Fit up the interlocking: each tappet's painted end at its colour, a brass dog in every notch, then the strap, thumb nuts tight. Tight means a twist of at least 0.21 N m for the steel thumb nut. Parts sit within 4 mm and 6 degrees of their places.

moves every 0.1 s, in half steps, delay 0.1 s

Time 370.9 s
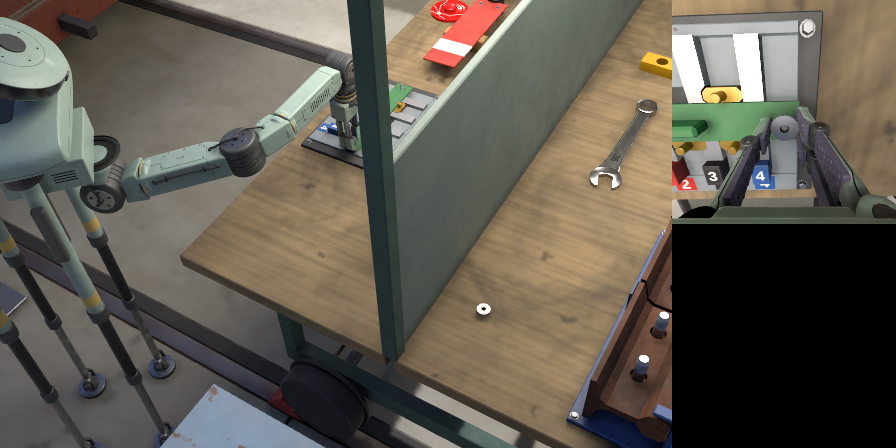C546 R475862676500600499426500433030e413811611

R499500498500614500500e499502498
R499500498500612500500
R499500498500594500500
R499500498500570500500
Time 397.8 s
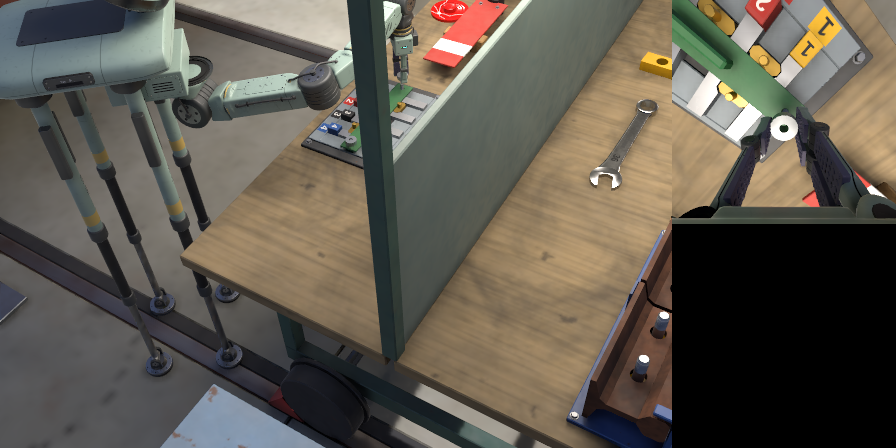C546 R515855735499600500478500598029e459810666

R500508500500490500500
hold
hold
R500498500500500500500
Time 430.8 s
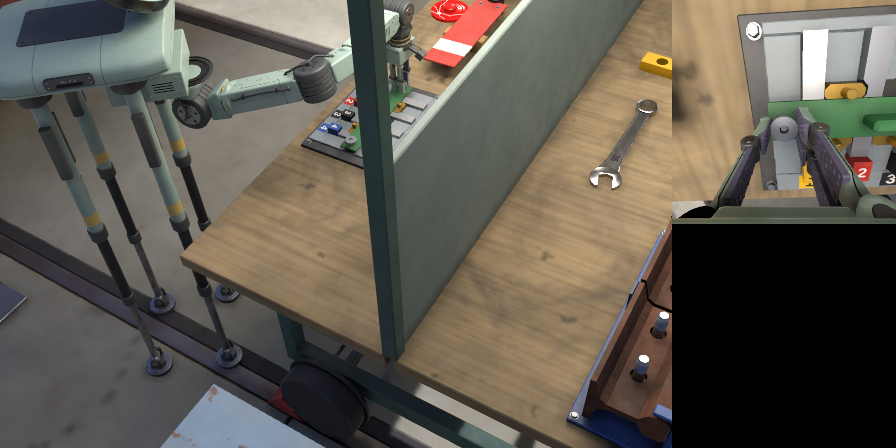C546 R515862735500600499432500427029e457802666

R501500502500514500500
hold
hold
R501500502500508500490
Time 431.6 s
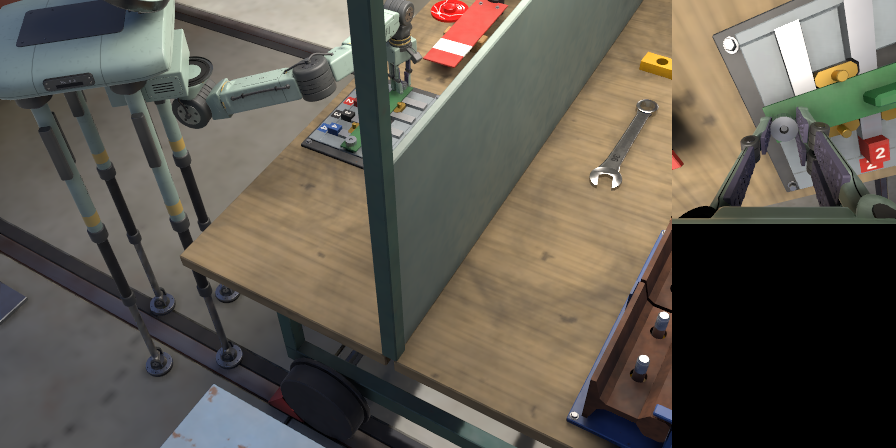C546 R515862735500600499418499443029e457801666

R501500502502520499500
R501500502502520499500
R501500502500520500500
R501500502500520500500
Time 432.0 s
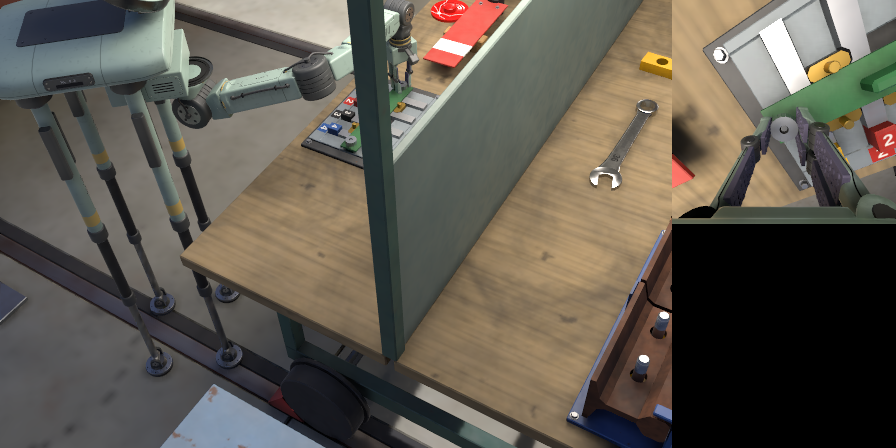C546 R515862735500600499410499456029e457800666

R501500502502520499500
R501500502502520499500
R501500502502520499500
R500500500500496500500
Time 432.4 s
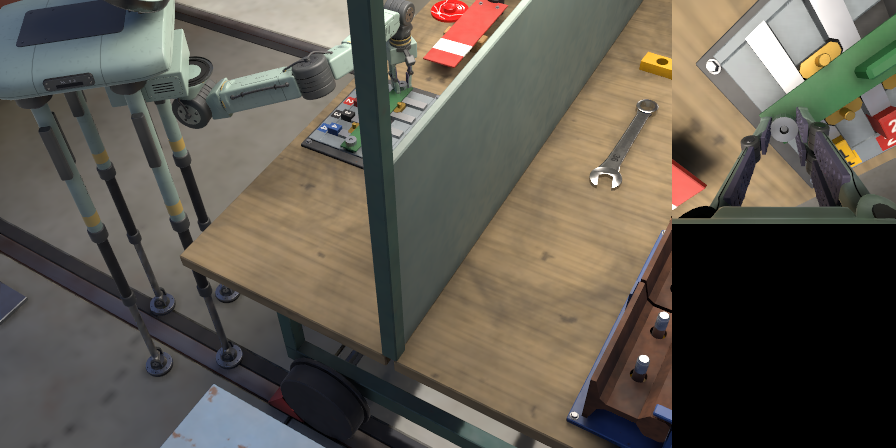C546 R515862735499600499404499470029e457800666

hold
hold
hold
hold
R500500500500508500500
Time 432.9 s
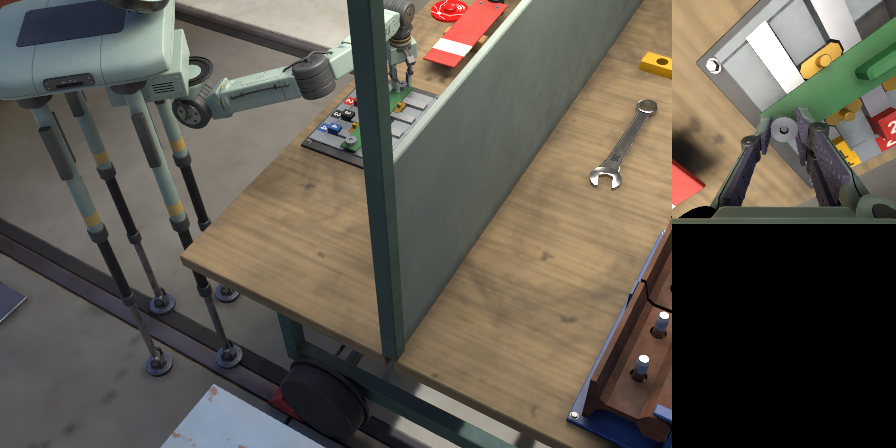C546 R515862735500600499406499466029e457800666

R500500500500514500500
R500500500500512500500
hold
hold
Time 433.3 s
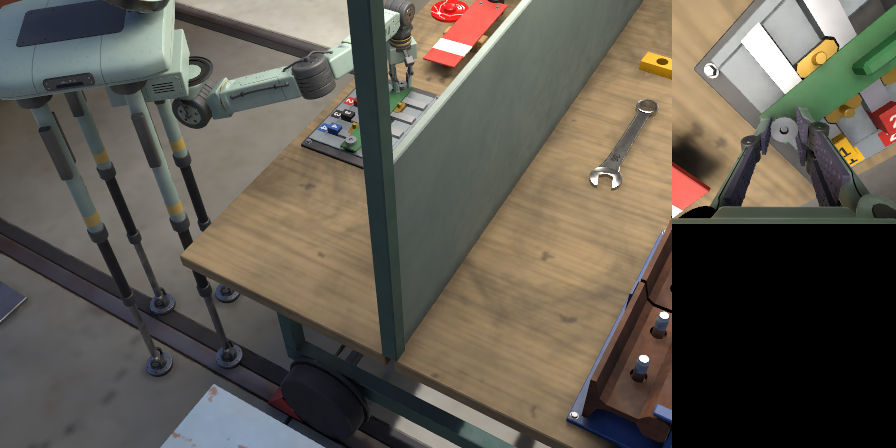C546 R515862735499600499404499472029e457800666

R501500502500508500500
R500500500500514500500
R500500500500512500500
hold
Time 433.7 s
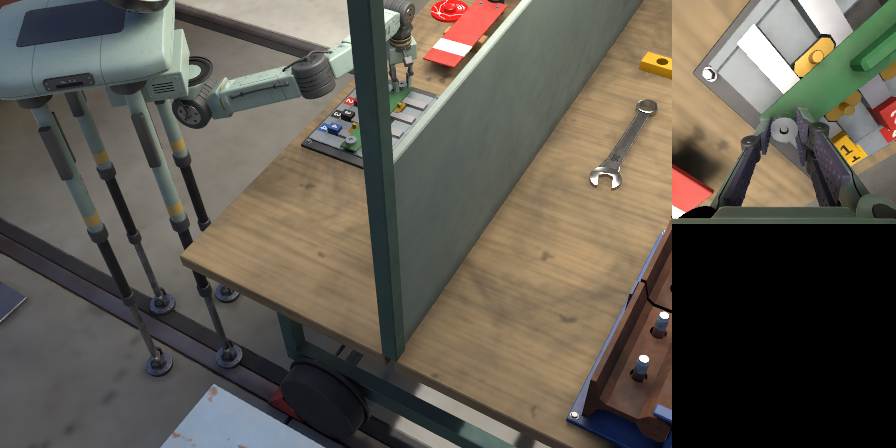C546 R515862735499600499403499477029e457799666

hold
R501500502500502500510
hold
hold
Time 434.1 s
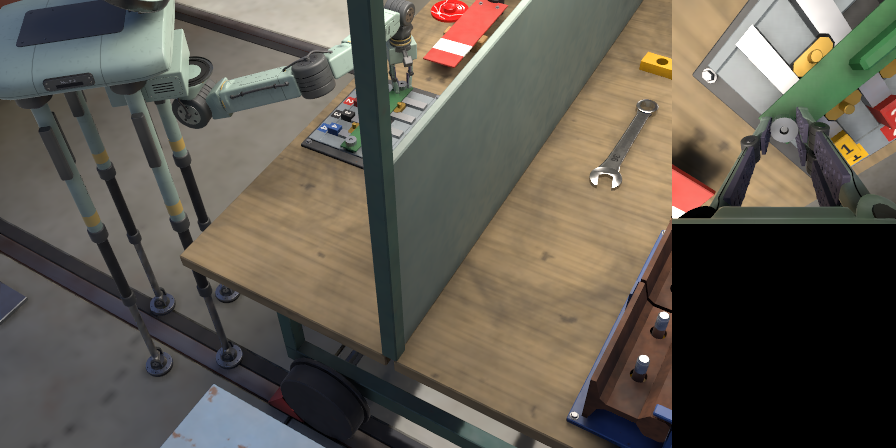C546 R515862735499600499402499478034e457799666

R500500500500502500500
hold
hold
hold
R500478500
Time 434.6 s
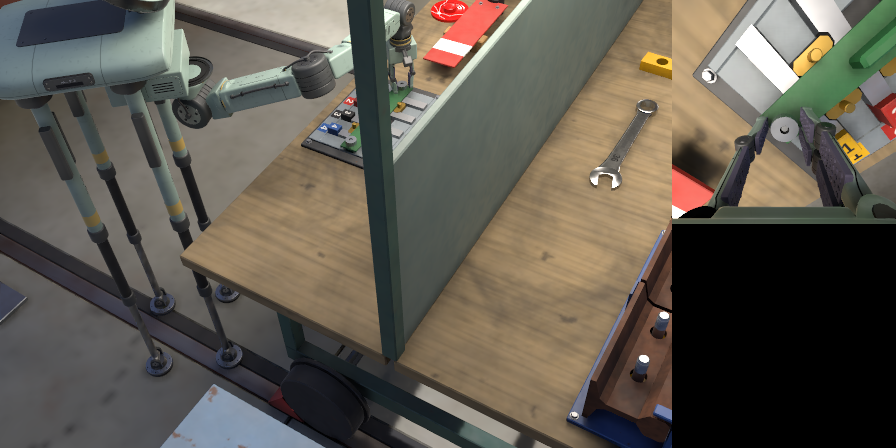C546 R515862735499600499402499479039e457799666

R497456497501498497500
R486440482500490485500e480474458
R477438460501480471513e469482415
R468454444502472458500e457500381
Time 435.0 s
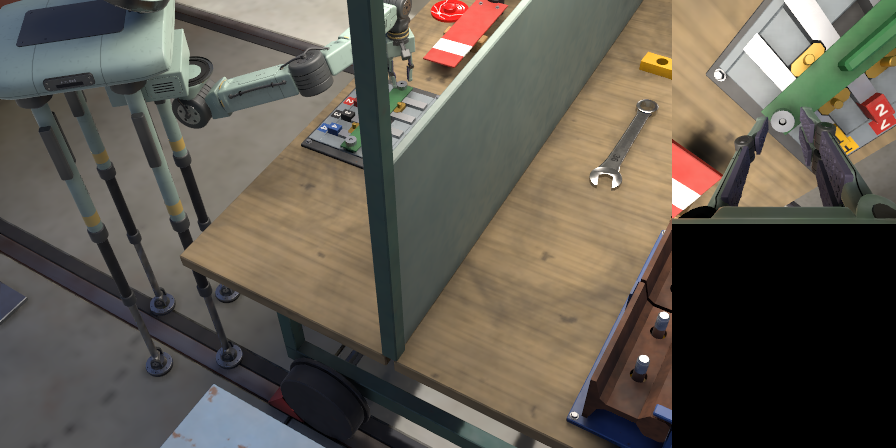C546 R513853732507600500404507474039e453795657

R461470432501466450500e444512365
R452482422494460448500e424504365
R447490416488456455500
R438496409481454471500
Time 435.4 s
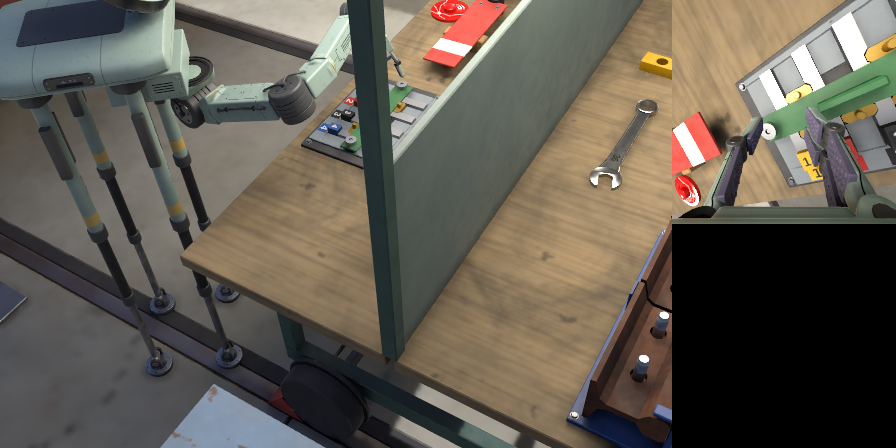C546 R504846717542590505423539449052e437795629

R432498400478452488500
R432504400475452508500
R432510400473454529500
R438514413477458542500
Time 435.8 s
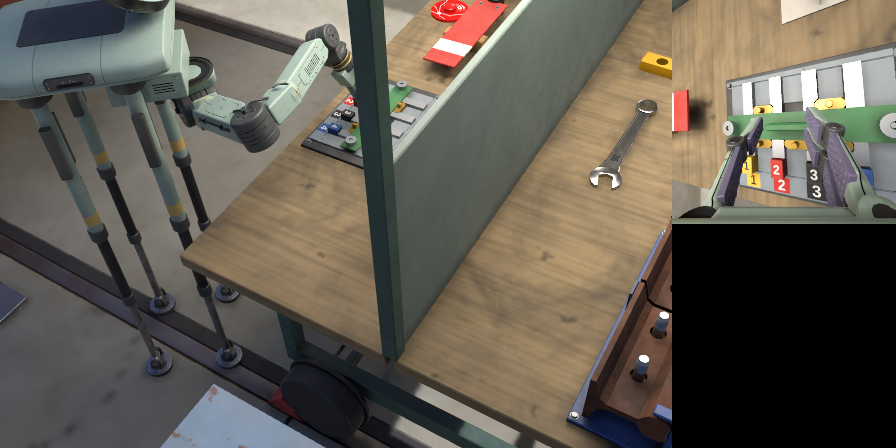C546 R489846695545589506449531420052e417797611

R445518425480460550500
R451524436484464550500
R460530445489472546500
R472534464494482533500
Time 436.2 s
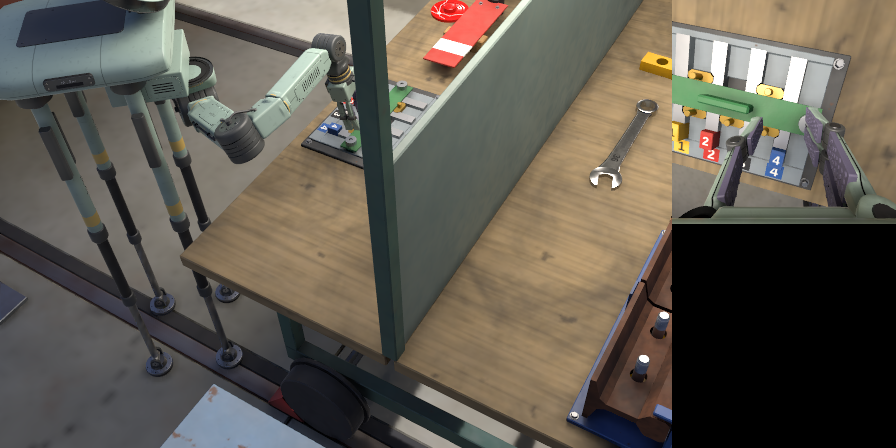C546 R478850680512599502468506405052e414800608

R486534482497490519500
R493522494
R499508498499498503500
R500500500
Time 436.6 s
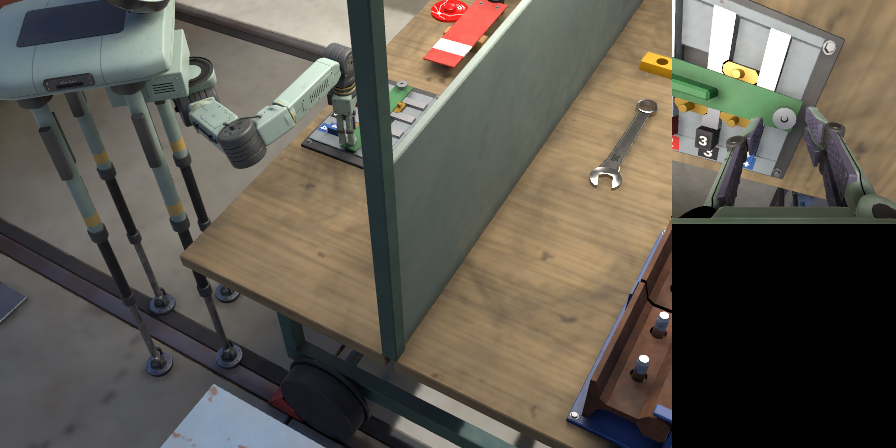C546 R475856676501600500474501403052e415802608

hold
hold
hold
R501514502500500500492
R501526502
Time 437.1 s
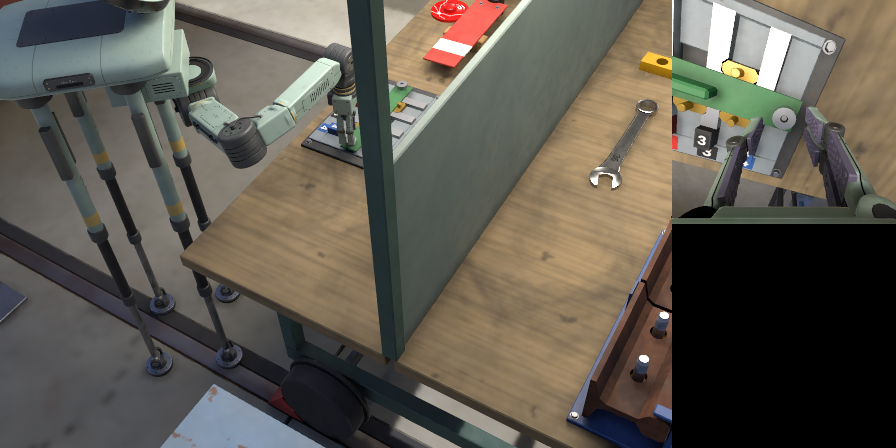C546 R475856676500600500475500403052e415802608

R501530502
R500526500
R500516500
hold
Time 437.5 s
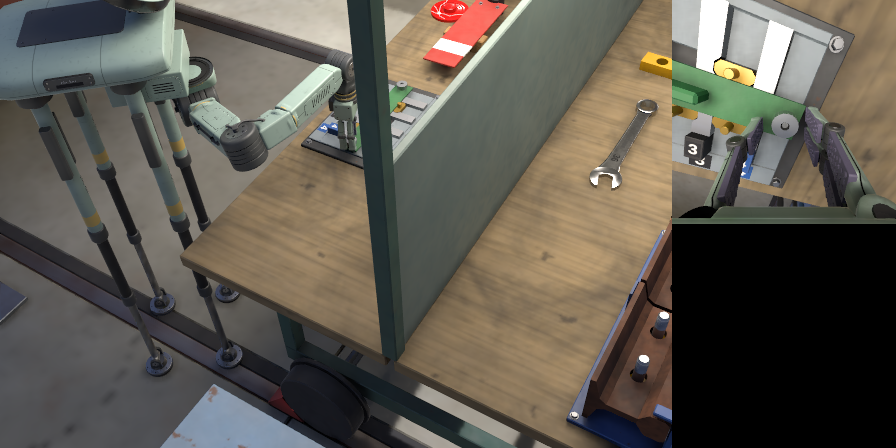C546 R475862676500600500475500403047e415805608

hold
R500500500498500501460
R500500500498500501460
R500500500500500500460
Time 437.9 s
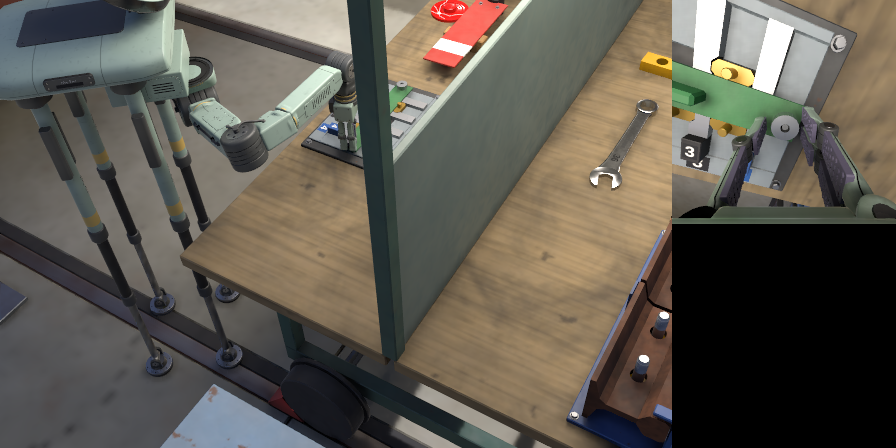C546 R475862676500600500475500403037e416804608

hold
hold
hold
hold
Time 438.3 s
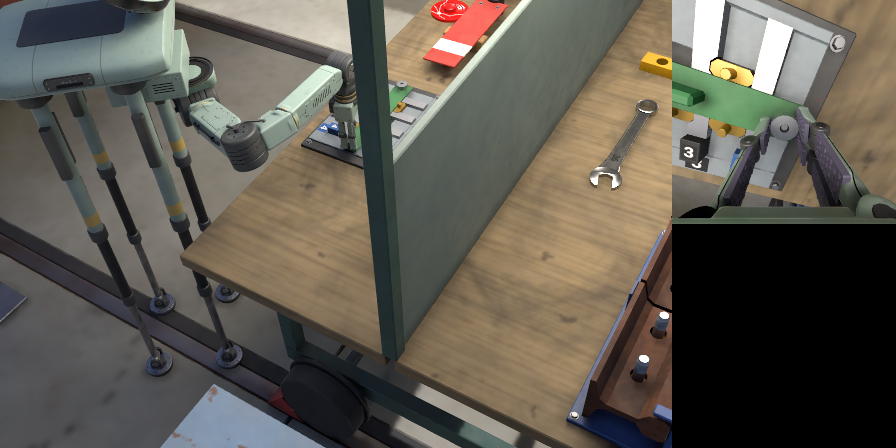C546 R475862676500600500475500403030e416804608

hold
R500498500500510500500
R500498500500518500500
R500498500500522500500
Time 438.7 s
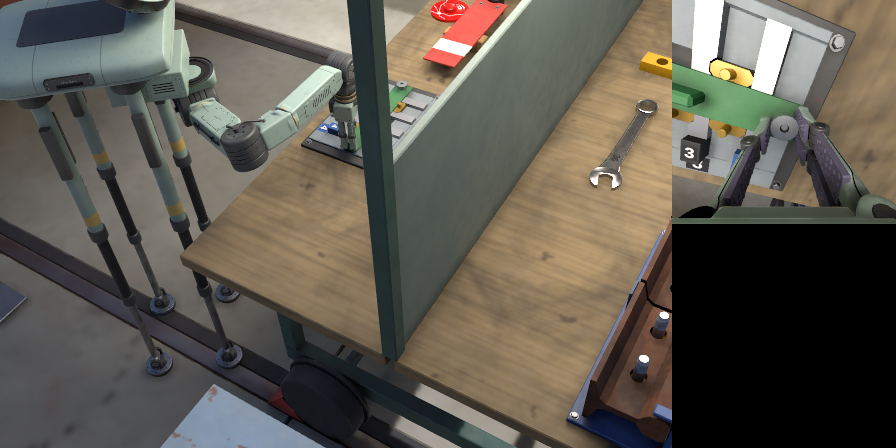C546 R475862676500600500470500405029e415804608

R500498500500520500500e500498500
R500498500500516500500
R500498500500510500500
R500498500500508500500
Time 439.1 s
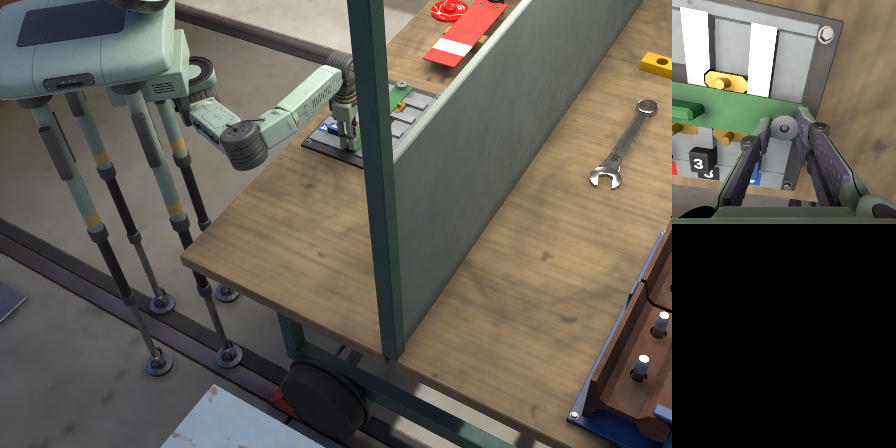C546 R475862676500600500458500409029e415803608

R500498500500508500500
R500498500500506500500
R500498500500508500500
R500498500500514500500
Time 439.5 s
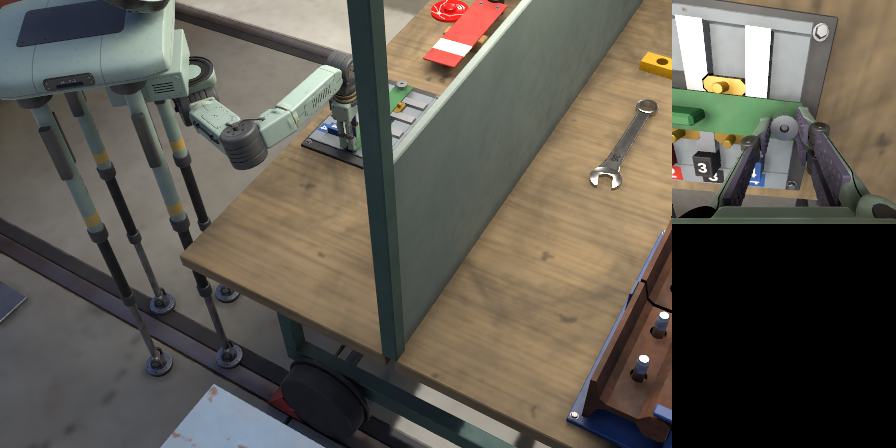C546 R475862676500600500454500411029e415803608

R502498499500518500500
R502498499500514500500
R500498500500510500500
R500500500500500500500
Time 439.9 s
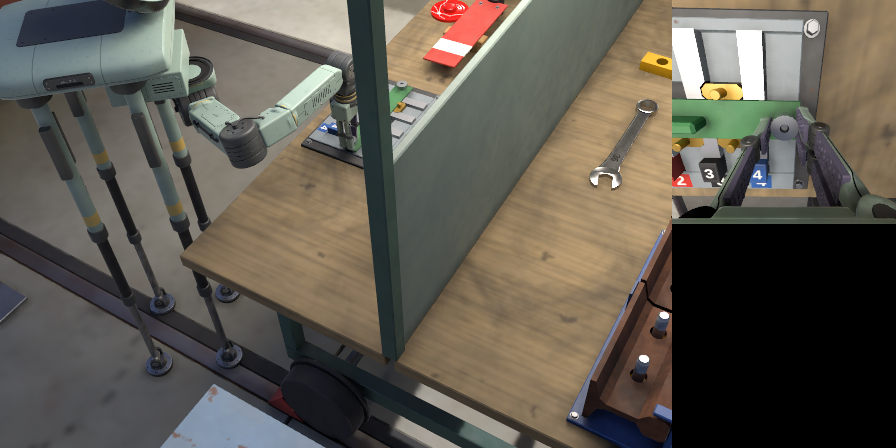C546 R475862676500600500445500417029e415802608

hold
hold
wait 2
R500500500500500500500
R500500500500508500500
